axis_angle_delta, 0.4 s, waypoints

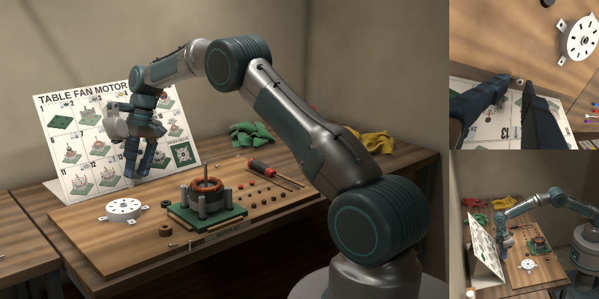R 732 142 58, -5 30 -95, -17 94 30, 28. Base. Camera -441 611 579, 78 -51 -35, -56 -83 -2

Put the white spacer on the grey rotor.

position: 0.1 0.0 -0.1; rotation: 0.21 -0.95 -0.23 0.4
base: 0.0 0.0 0.0
